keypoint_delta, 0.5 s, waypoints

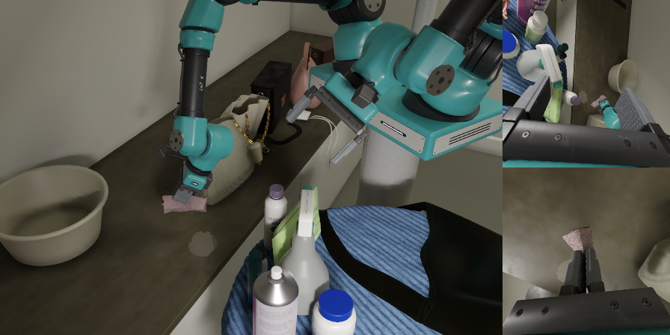R -187 772 1028, -49 87 0, -8 -5 100, 5. L 109 418 724, -67 69 -26, -71 -51 49, 94. Camera 903, 0 55 83, 100 0 0

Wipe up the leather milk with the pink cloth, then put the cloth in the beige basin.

R424430487509504496506504484 L500500500
